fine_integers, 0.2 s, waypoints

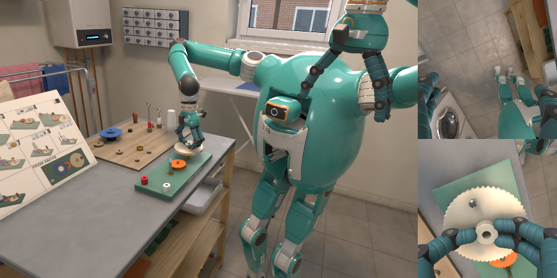R 336 -253 73, 0 3 -100, -12 99 3, 19, tips 0 -21 129, 12 15 131, -12 15 131. L 395 279 404, 0 0 -100, 0 -100 0, 126, tips 0 75 145, 12 -74 147, -12 -74 147. Base. Camera 899 482 540, -61 -67 -42, -76 65 5
33619,-25295,7250,-1857,31305,515,1919,0,-2091,12867,1151,1529,13052,-1151,1547,13091,39525,27913,40443,31384,9,29,12610,0,7514,14545,1151,-7407,14654,-1152,-7407,14654,0,0,0

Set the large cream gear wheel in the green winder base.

33536,-25240,6750,-1861,31301,517,455,0,-1217,12486,1152,632,12477,-1151,708,12665,39510,27913,40453,31384,6,31,12610,0,7514,14545,1151,-7407,14654,-1152,-7407,14654,-12,-4,0
